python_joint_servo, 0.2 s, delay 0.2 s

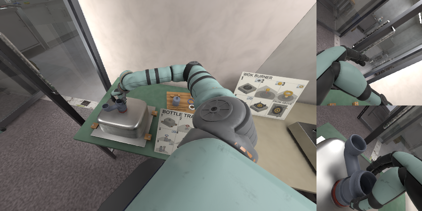R joints 56 63 -62 104 72 -59 50, 516 -207 221, -1 -2 -100, 90 44 -1, 59, tips 13 4 104, 18 75 106, 3 75 105. L joints 15 33 -6 131 47 -54 131, 480 149 432, 43 -90 10, -88 -39 27, 81, tips 13 10 103, 18 -89 104, 3 -89 105. Torso joints 324. Base. Head -46 49. Camera 73 -57 709, 42 -47 -78, -72 -70 4
right.servo_j([0.969, 1.092, -1.077, 1.813, 1.256, -1.034, 0.866])
right.gripper.move(0.059)
right.move_thumb(0.013, 0.004, 0.104)
right.move_index(0.018, 0.075, 0.106)
right.move_middle(0.003, 0.075, 0.105)
left.servo_j([0.266, 0.576, -0.111, 2.292, 0.822, -0.937, 2.284])
left.gripper.move(0.081)
left.move_thumb(0.013, 0.010, 0.103)
left.move_index(0.018, -0.089, 0.104)
left.move_middle(0.003, -0.089, 0.105)
torso.move(0.324)
base.move(0.000, 0.000, 0.000)
head.move(-0.802, 0.853)

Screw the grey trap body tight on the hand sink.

right.servo_j([0.997, 1.012, -1.008, 1.452, 2.147, -1.163, -0.548])
right.move_index(0.018, 0.075, 0.105)
head.move(-0.801, 0.852)
